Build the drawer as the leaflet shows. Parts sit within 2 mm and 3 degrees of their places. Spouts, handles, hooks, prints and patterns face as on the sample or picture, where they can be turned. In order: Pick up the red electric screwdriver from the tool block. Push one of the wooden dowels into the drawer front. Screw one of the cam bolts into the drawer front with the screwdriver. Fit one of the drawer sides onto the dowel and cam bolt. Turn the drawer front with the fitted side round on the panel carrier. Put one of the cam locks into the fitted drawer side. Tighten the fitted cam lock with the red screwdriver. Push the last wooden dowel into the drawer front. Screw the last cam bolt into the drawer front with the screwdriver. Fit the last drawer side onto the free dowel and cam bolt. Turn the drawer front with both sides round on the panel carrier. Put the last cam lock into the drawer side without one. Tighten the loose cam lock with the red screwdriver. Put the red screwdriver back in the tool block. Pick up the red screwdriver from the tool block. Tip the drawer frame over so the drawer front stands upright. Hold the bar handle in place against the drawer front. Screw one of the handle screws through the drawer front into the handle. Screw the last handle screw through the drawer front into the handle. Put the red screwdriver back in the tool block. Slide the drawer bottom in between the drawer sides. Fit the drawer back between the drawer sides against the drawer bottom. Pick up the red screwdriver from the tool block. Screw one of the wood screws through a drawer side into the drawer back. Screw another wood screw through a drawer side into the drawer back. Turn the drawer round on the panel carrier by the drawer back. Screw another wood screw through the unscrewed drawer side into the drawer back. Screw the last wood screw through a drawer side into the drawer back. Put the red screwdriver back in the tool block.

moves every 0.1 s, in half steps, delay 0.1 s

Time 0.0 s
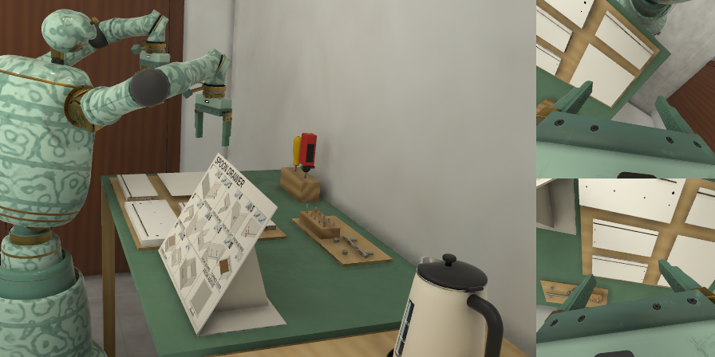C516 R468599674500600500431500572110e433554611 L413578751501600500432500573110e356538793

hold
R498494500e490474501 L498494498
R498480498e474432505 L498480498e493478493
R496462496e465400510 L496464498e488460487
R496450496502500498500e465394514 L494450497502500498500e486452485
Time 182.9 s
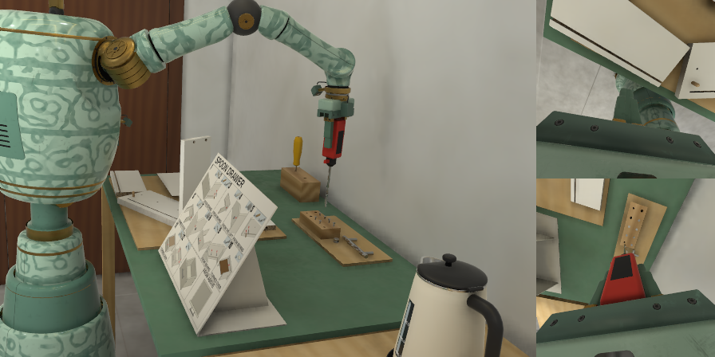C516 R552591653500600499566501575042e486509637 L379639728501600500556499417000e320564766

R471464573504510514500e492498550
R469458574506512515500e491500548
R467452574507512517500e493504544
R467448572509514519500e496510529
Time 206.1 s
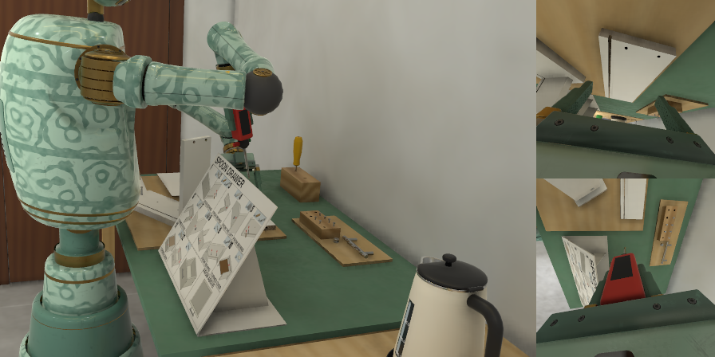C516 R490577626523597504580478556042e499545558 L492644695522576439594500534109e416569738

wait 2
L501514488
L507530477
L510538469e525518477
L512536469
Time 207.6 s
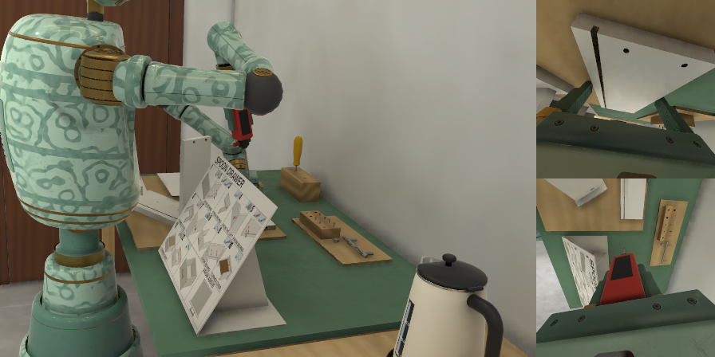C516 R490577626523597504580478556042e499545558 L495656686522576439594500534109e422576730

L498500500500500500460
L500500500500500498490
L500500500500500498490
L500500500500500500490
hold
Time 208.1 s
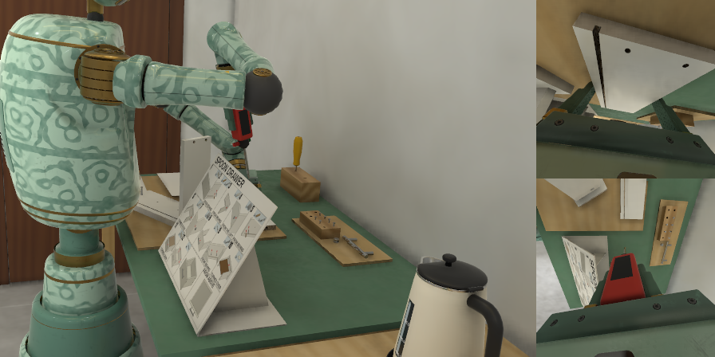C516 R489577626523597504580478556042e499545558 L495655686523576440594499534099e422576731

hold
hold
hold
L500484500
L498468500
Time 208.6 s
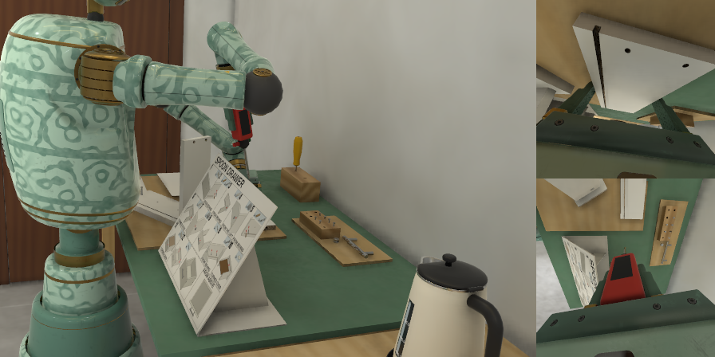C516 R490577626523597504580478556042e499545558 L495655686522576439594500534099e422576731

L500454498
L498448498
L498456500
L498468500
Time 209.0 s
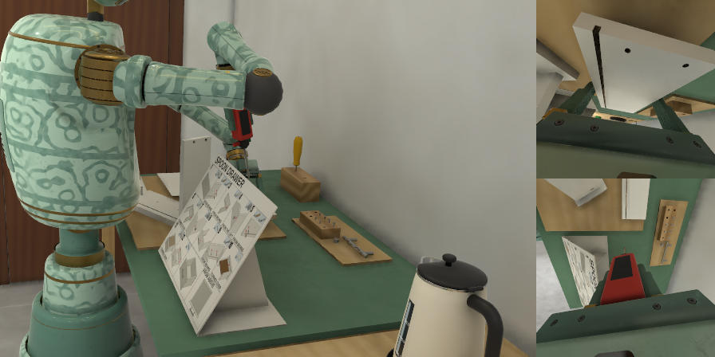C516 R490577626523597504580478556042e499545558 L495646686523577440594499535099e421571734

L498482498
hold
hold
L500498500
hold
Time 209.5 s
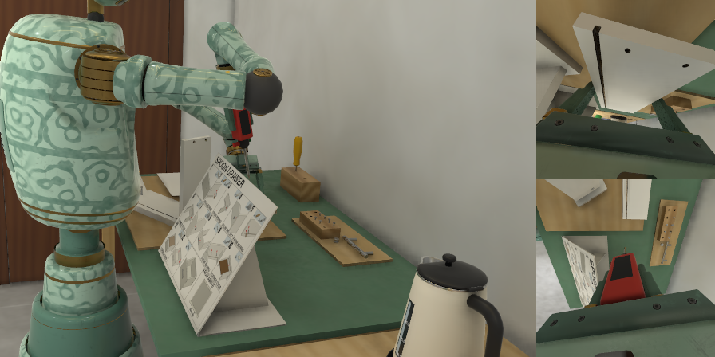C516 R490577626523597504580478556042e499545558 L495643686522577440594500534099e420569735

Le496510498
L498496498e486526496
Le481538494
Le481540492
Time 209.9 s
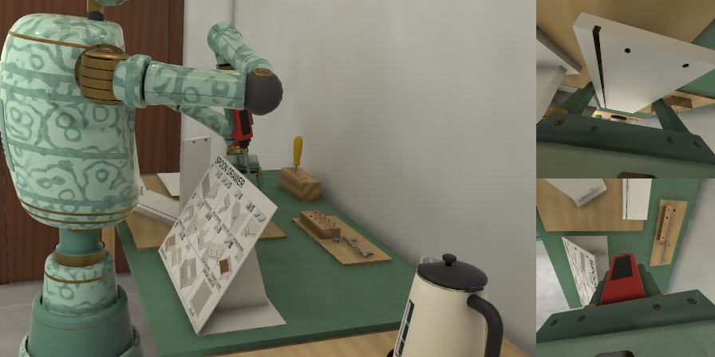C516 R490577626523597504580478556042e499545558 L495643686522577440594500534099e418573735

Le483540490
Le484542486
L498498498e484542484
L498498498498500500500e486538482
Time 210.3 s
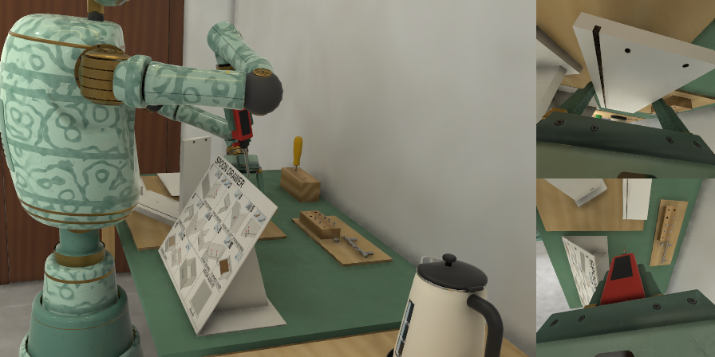C516 R490577626523597504580478556042e499545558 L495643686522577440594500534099e415580733

Le491526487
hold
hold
hold
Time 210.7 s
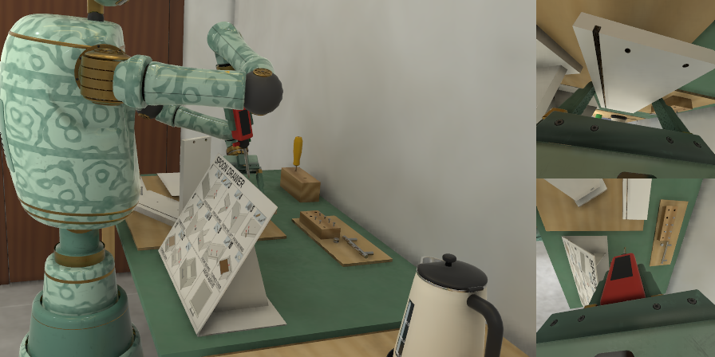C516 R490577626523597504580478556042e499545558 L495643686522576440594500534099e413585730

E509500
E531500
E561500
E592500
E620500
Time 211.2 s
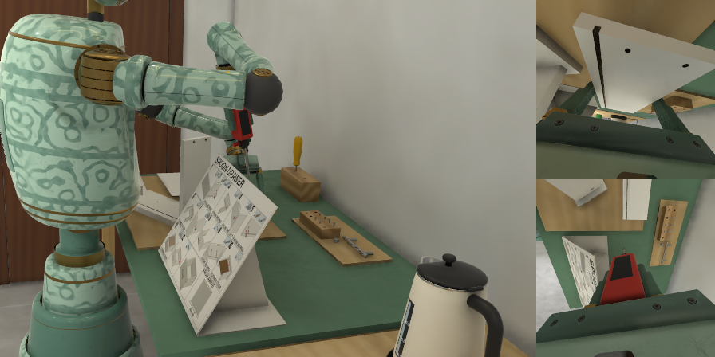C516 R490577626523597504580478556042e499545558 L495643686522576439594500534099e413585730

E641500
E654500
E658500
E652500
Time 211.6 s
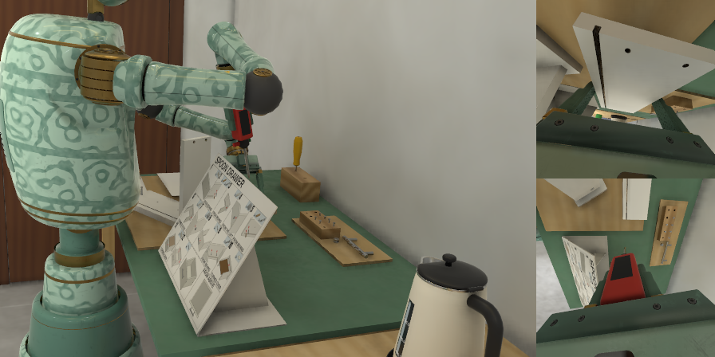C516 R490577626523597504580478556042e499545558 L495643686522576439594500534099e413585730

E636500
E612500
E581500
hold
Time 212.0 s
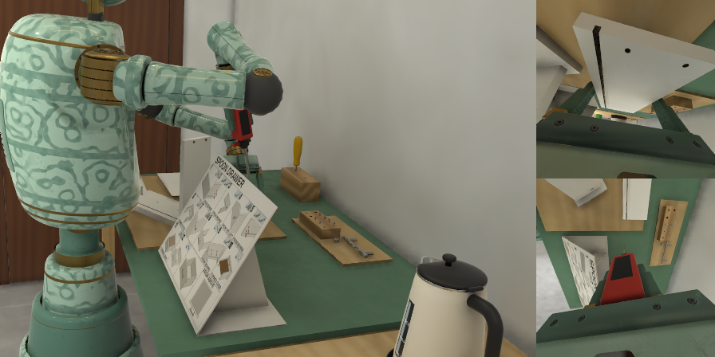C516 R490577626523597504580478556042e499545558 L495643686522576439594500534099e413585730

hold
hold
hold
hold
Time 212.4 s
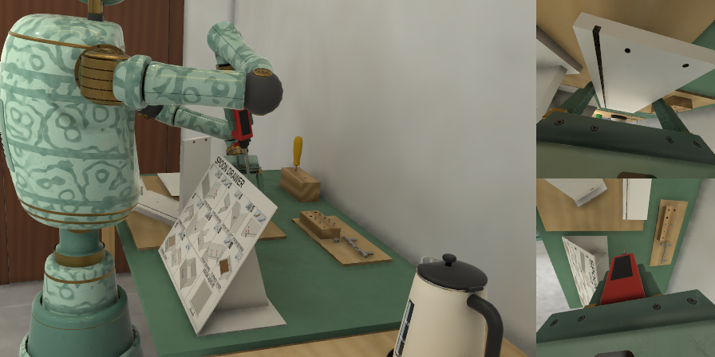C516 R490577626523597504580478556042e499545558 L495643686522576439594500534099e413585730

hold
hold
L494490510506498504500
L486482520514496508500
L480472530520494512500
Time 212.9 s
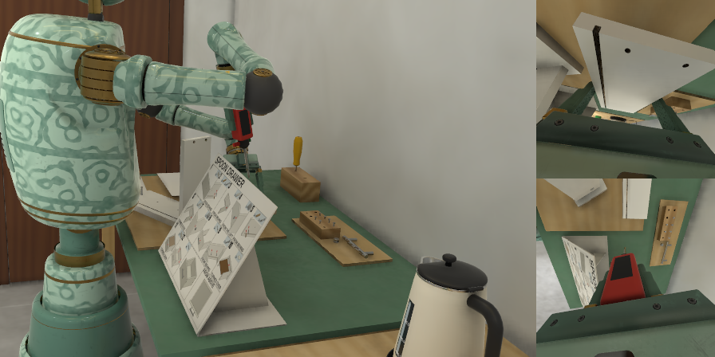C516 R490577626523597504580478556042e499545558 L494642688521579442594500535099e413584731

L475466536522494516500
L467462541526492520500
L457460541530492522500
L449460537530492522500
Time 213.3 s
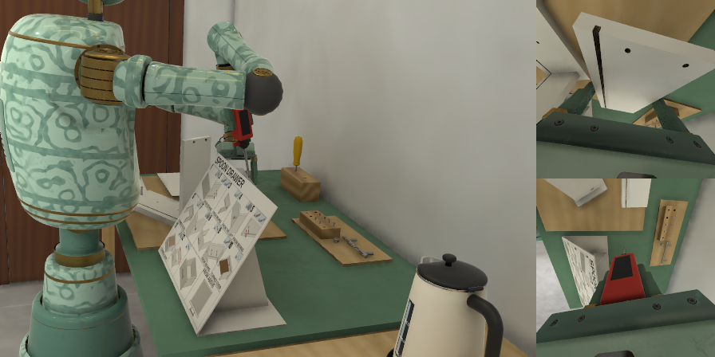C516 R490577626523597504580478556042e499545558 L486635697512592462591505542099e411574738

L445460533530490522500
L438462531530490524500
L432462529530492524500
L426462523532492523500
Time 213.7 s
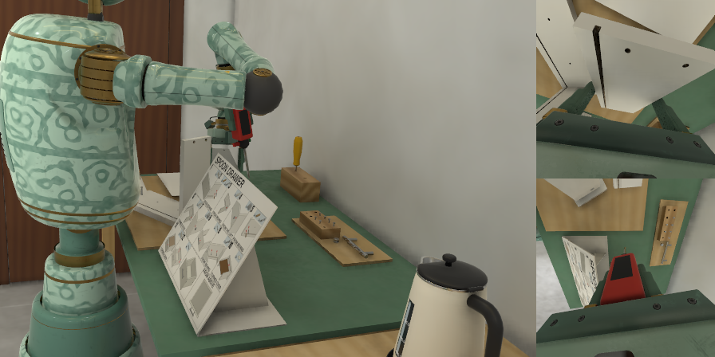C516 R490577626523597504580478556042e499545558 L474627703499599485586509550099e410564742

L422462519532492521500
L418462517532492521500
L414464513530490524500
L412464509530490524500
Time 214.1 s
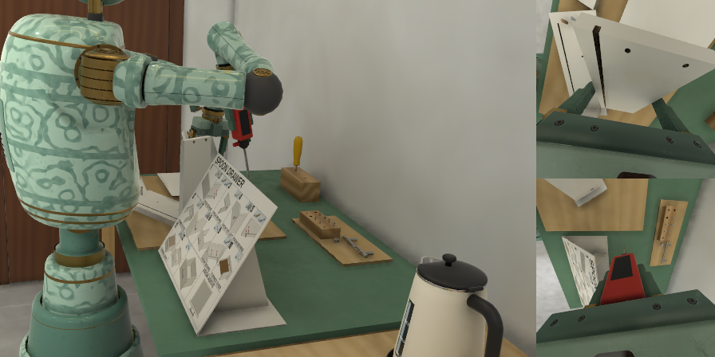C516 R490577626523597504580478556042e499545558 L456619707484598508581509558099e408556745

L410466505530492524500
L406466503532492523500
L404466502532490523500
L404468498532490523500
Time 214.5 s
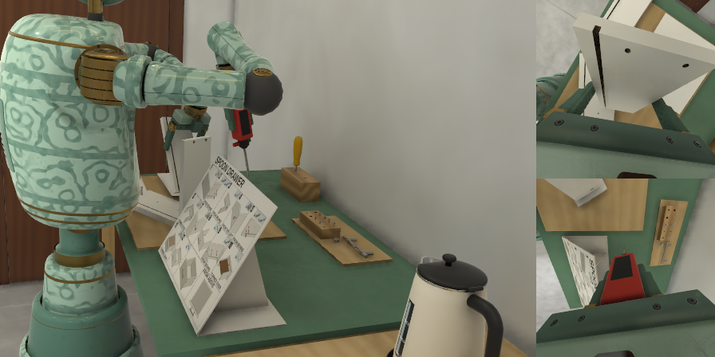C516 R490577626523597504580478556042e499545558 L439614708470592526576507565099e409549746

L402468494532490525500
L404470492530490524500
L406472489530490524500
L416480487528492522500
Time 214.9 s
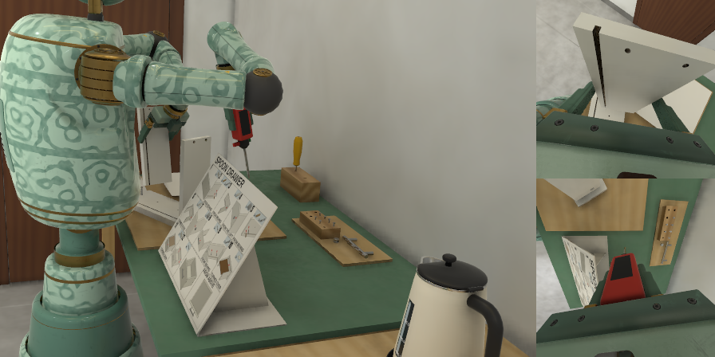C516 R489577626523597504580478556042e499545558 L416607706451575544569502572099e416538743

L430492489524492518500e544498473
L454510493514494512500e526520484
L476524496506498506500
L492518498
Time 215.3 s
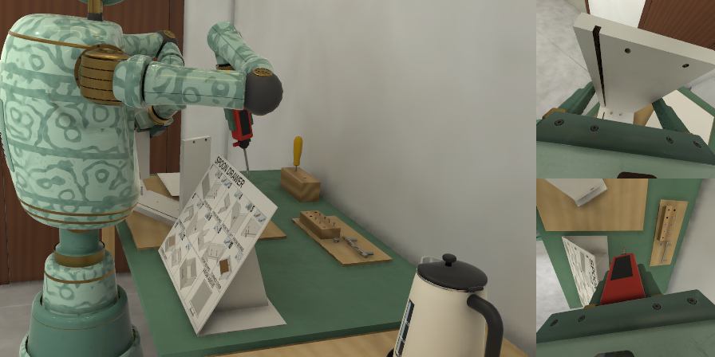C516 R490577626523597504580478556042e499545558 L406608705443565551566500575099e422539740

L498506498
hold
hold
hold
L508502488
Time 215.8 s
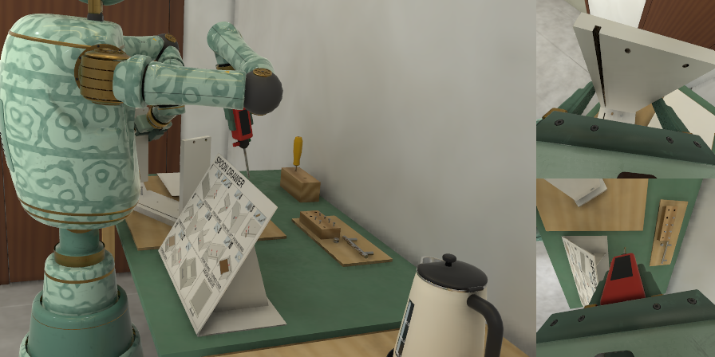C516 R489577626523597504580478556042e499545558 L406610705443565551566500575099e423541739

L516506480500502502500
L516510480
L510512488
L502514496
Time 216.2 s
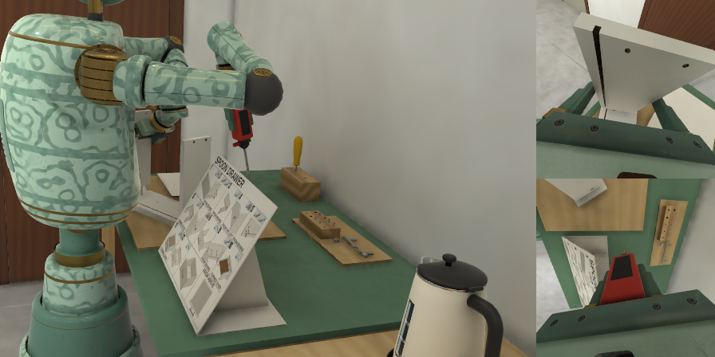C516 R490577626523597504580478556042e499545558 L409612701443564551567500574099e428543736

L498514500
hold
L498512504
hold
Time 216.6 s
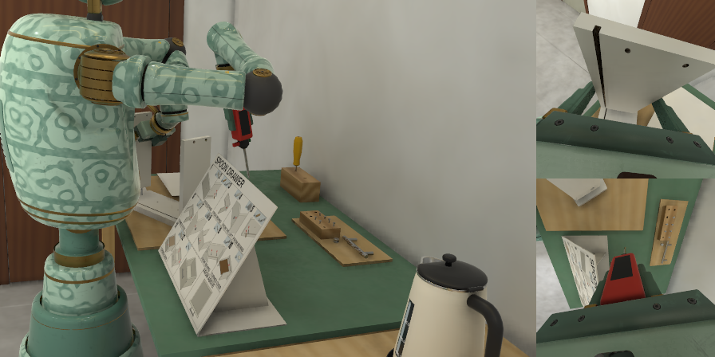C516 R490577626523597504580478556042e499545558 L409613701443563552567499574099e429544734

hold
hold
L498500504498500498500
L498482500
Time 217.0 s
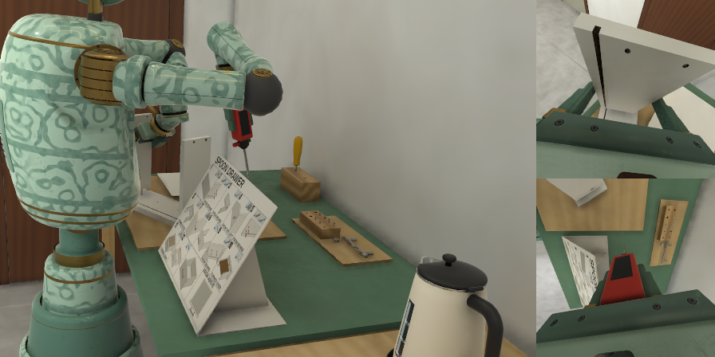C516 R490577627523597504580478556042e499545558 L409614702443564551567500574099e428544735

L500486498
L500500500500502500500
L500510502
L498512502500500500500e496514504
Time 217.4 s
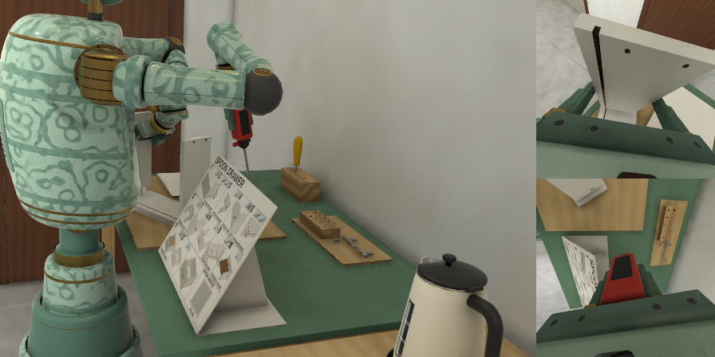C516 R490577626523597504580478556042e499545558 L409613702444564552568500574099e428543735

Le496514502
hold
hold
hold
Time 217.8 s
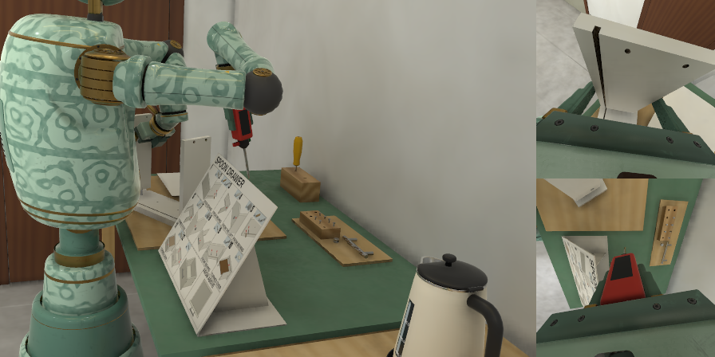C516 R489577626523597504580478556042e499545558 L409614702444565552567500574099e427546736

L500506500
L500512500
L500516498
L500514498
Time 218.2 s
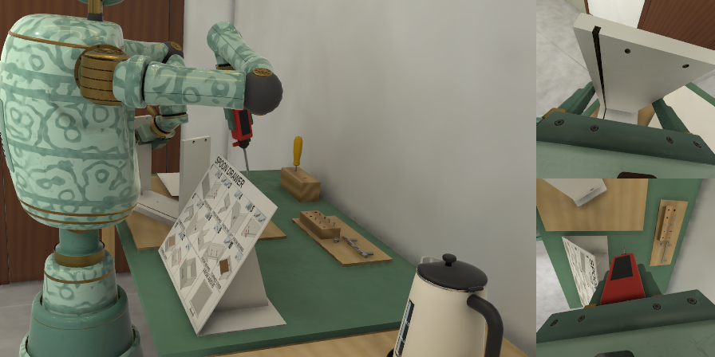C516 R489577626523597504580478556042e499545558 L409617702443564551567500574099e427547736

L500516500
L498520500
L498522500
L500522498
